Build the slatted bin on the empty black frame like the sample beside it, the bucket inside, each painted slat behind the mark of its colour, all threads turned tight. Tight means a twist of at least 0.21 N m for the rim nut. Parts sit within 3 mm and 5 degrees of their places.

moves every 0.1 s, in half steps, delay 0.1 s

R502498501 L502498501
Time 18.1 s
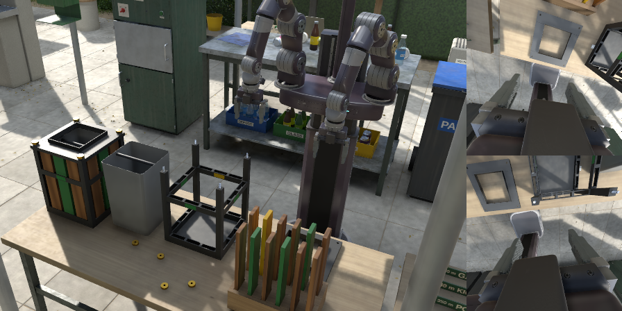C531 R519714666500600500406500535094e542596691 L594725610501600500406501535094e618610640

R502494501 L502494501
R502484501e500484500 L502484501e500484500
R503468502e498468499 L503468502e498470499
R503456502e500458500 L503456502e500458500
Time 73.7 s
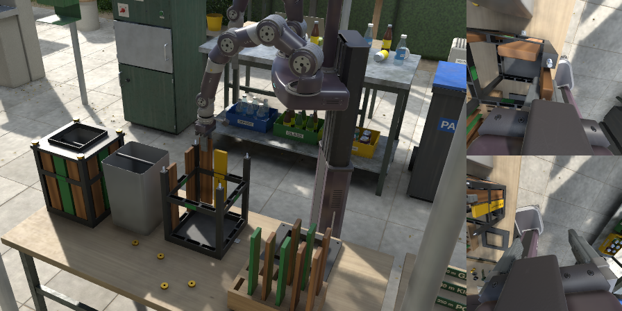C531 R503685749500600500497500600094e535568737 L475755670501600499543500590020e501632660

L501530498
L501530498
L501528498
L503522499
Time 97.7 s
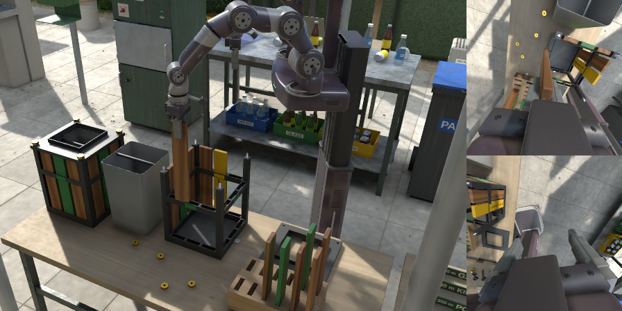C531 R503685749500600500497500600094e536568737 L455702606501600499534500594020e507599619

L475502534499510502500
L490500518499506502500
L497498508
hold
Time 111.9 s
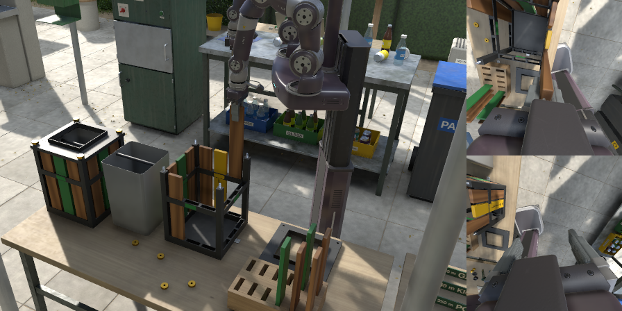C531 R503685749500600500497500600094e535568737 L507709655501600500542500591020e528585647

L503526499
L503550499
L501572498
Re499500502 L501588498e458580515
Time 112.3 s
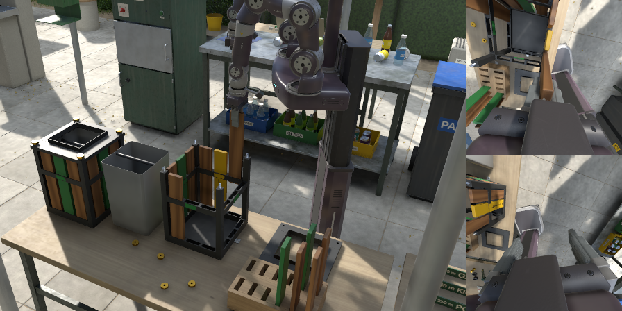C531 R503685749500600500497500600094e535568737 L508718655501600500542500591021e524590649

Re498500503 L504596498498500499500e469592513
Re496500502 L504596498e463594516
Re496498502 L506596499500500500500e457592517
Re496498502 L504586501e468584512
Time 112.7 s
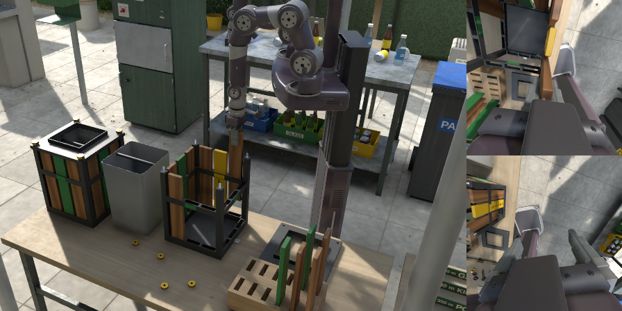C531 R503685749500600500497500600094e535568737 L508739655502600499542500591020e515610652

L504572501
L504554498
L504540498
L503532499
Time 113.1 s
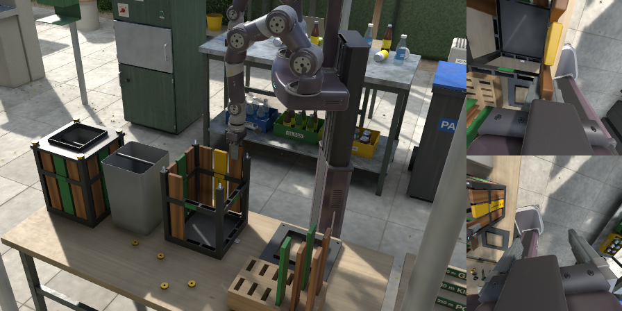C531 R503685749500600500497500600094e534567738 L508755655502600500542500591021e510626655

L503532499
L503532499
L503530499
L501524498
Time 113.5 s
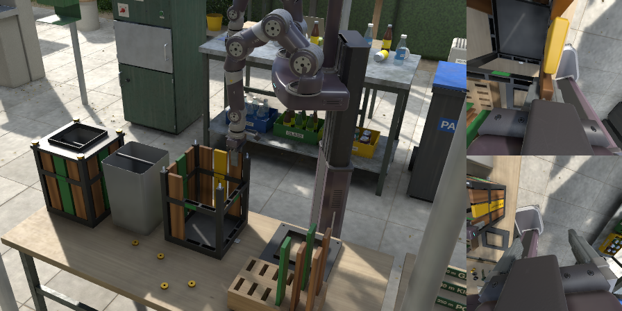C531 R503685749500600500497500600094e534567738 L508762655502600499542500591021e509634655

L503518499
L503508499
hold
hold
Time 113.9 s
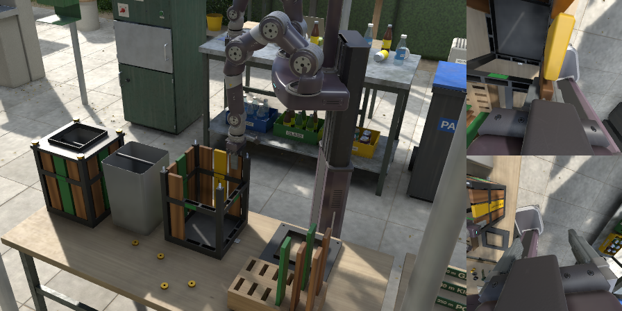C531 R503685749500600500497500600094e534567738 L508766655502600499542500591021e508638655

hold
L503502499500500500517
hold
hold
hold
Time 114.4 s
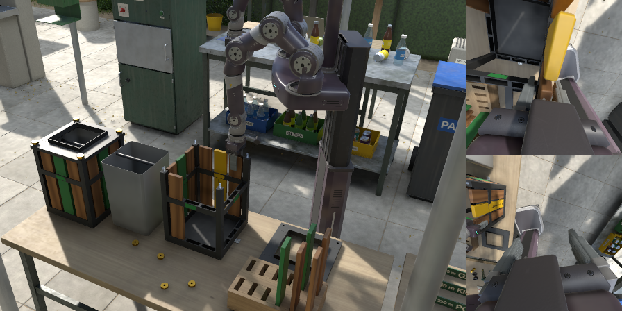C531 R503685749500600500497500600094e534567738 L508766655502600499542500591038e508639655

L501496498
L501486498
L501470498
L501444498502500501500
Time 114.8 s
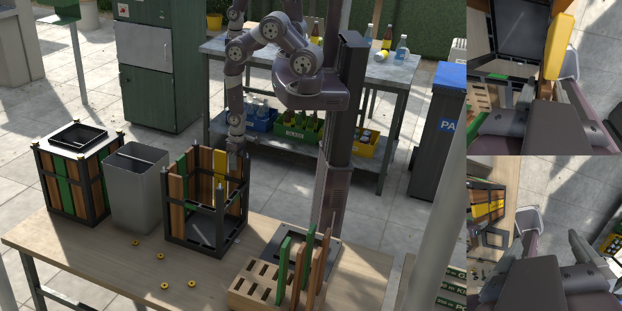C531 R503685749500600500497500600094e534567738 L508765655502600499542500591038e508637655

L504424498
L504414493499500502500
L504416486499500502500
L507434478500498500500
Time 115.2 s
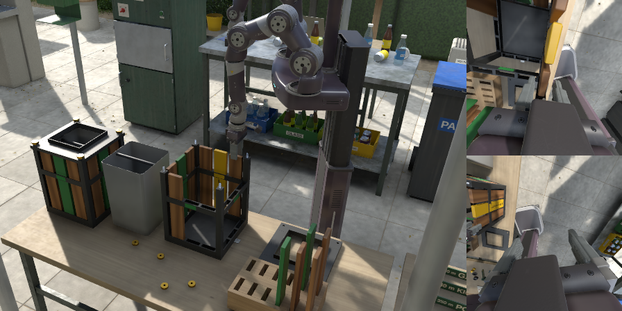C531 R503685749500600500497500600094e534567738 L508750655500600500542500591038e511623654

L509456472500494500500
L512468460500486500500
L517474446500476500500
L524484425500468500500
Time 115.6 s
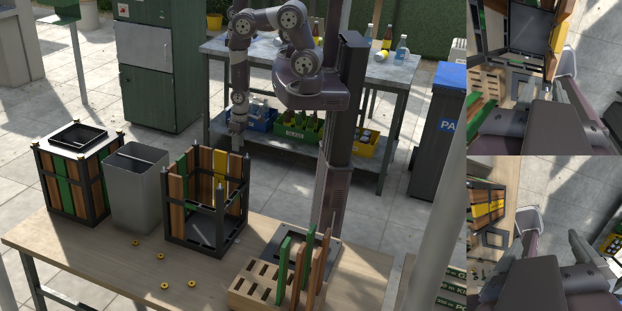C531 R503685749500600500497500600094e534567738 L510739649500600500537500593038e513611648

L529492406498466499500
L534498400498464499500
L539500399498464499500
L543498401498464499500
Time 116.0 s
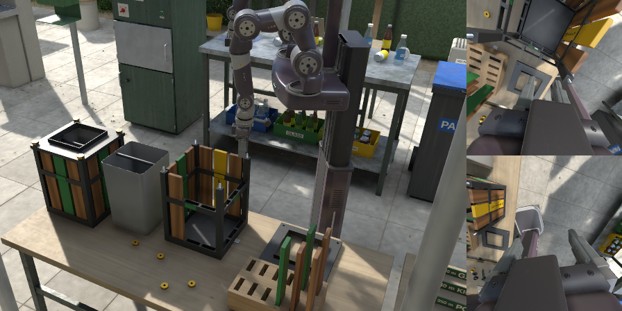C531 R503685749500600500497500600094e534567738 L515736631500600501513499599038e514609630

L544498402497462501500
L549498405497462501500
L554498406498464499500
L555498407497464498500
